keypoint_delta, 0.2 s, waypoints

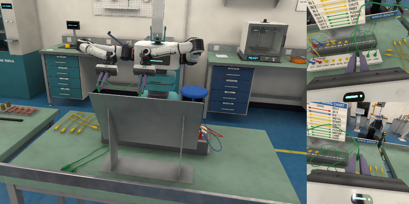R -292 477 1326, -15 43 -89, -99 0 16, 13. L -61 507 1340, -13 68 -72, -99 -1 17, 12. Base. Camera 725, 1 39 92, 100 -3 0

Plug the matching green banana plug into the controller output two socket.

R500501498488500503512500499 L500501498512500499488500504
